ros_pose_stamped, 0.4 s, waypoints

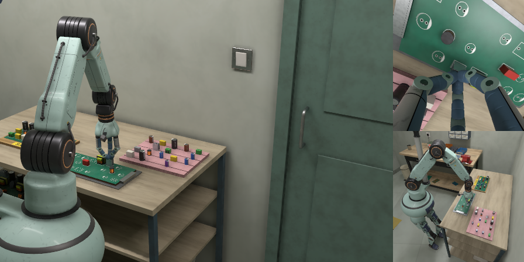R 434 154 61, 2 0 -100, 1 100 0, 0, tips 0 -8 147, 6 2 147, -7 2 147. Base. Camera -924 -955 918, 81 43 -40, 47 -88 1
pose: {position: {x: 0.4341, y: 0.1538, z: 0.0609}, orientation: {x: 0.005, y: 1.000, z: 0.001, w: 0.008}}
gripper: {position: 0.0000}
thumb: {thumb_x: 0.0000, thumb_y: -0.0084, thumb_z: 0.1468}
index: {index_x: 0.0064, index_y: 0.0019, index_z: 0.1467}
middle: {middle_x: -0.0067, middle_y: 0.0022, middle_z: 0.1469}
base: {forward: 0.0000, left: 0.0000, turn_left: 0.000}

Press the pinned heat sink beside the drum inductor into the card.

pose: {position: {x: 0.4341, y: 0.1535, z: 0.0590}, orientation: {x: 0.005, y: 1.000, z: 0.000, w: 0.004}}
thumb: {thumb_x: 0.0000, thumb_y: -0.0015, thumb_z: 0.1440}
index: {index_x: -0.0038, index_y: -0.0022, index_z: 0.1419}
middle: {middle_x: 0.0033, middle_y: -0.0018, middle_z: 0.1420}
base: {forward: 0.0002, left: 0.0000, turn_left: 0.000}
